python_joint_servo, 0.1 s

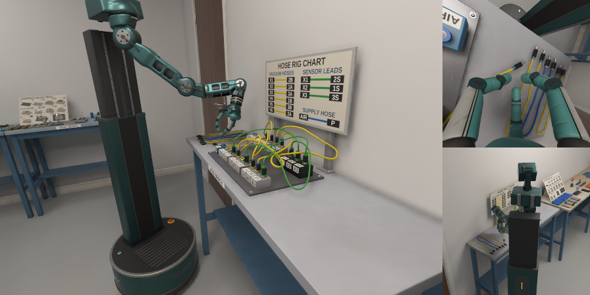R joints -42 42 53 -30 -110 -117, 405 264 959, -47 -18 -86, -73 62 27, 21, tips 0 -19 152, 16 9 153, -17 10 153. Torso joints 789. Base. Camera 1156 -603 1230, -63 71 -30, 76 65 -6
arm.servo_j([-0.739, 0.729, 0.921, -0.523, -1.923, -2.035])
arm.gripper.move(0.021)
arm.move_thumb(0.000, -0.019, 0.152)
arm.move_index(0.016, 0.009, 0.153)
arm.move_middle(-0.017, 0.010, 0.153)
torso.move(0.789)
base.move(0.000, 0.000, 0.000)

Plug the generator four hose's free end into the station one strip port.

arm.servo_j([-0.732, 0.818, 0.683, -0.503, -1.860, -1.966])
arm.gripper.move(0.022)
arm.move_thumb(0.000, -0.019, 0.153)
arm.move_middle(-0.017, 0.010, 0.152)
base.move(0.000, 0.000, -0.001)
